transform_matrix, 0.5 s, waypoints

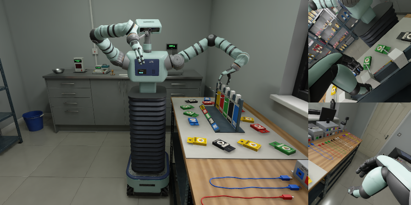R 565 12 431, 2 34 -94, 100 0 2, 34, tips 12 16 104, 18 63 105, 3 63 105. L 207 565 240, -3 -2 -100, -8 100 -2, 35, tips 13 -15 105, 18 -63 105, 3 -63 105. Base. Camera 1501 96 538, -94 -3 -33, -3 100 0
right matrix: -0.012 1.000 0.021 0.565 0.939 0.004 0.343 0.012 0.343 0.024 -0.939 0.431; gripper: 0.034; thumb: 0.012 0.016 0.104; index: 0.018 0.063 0.105; middle: 0.003 0.063 0.105
left matrix: -0.996 -0.083 -0.027 0.207 -0.083 0.996 -0.018 0.565 0.028 -0.016 -0.999 0.240; gripper: 0.035; thumb: 0.013 -0.015 0.105; index: 0.018 -0.063 0.105; middle: 0.003 -0.063 0.105
base: 0.000 0.000 0.000

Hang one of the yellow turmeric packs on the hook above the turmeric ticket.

right matrix: -0.012 1.000 0.022 0.565 0.939 0.004 0.343 0.012 0.343 0.025 -0.939 0.431; index: 0.018 0.062 0.105
left matrix: -0.937 -0.343 0.071 0.261 -0.339 0.939 0.063 0.627 -0.088 0.035 -0.996 0.258; gripper: 0.062; thumb: 0.013 0.000 0.105; index: 0.018 -0.079 0.105; middle: 0.003 -0.079 0.105
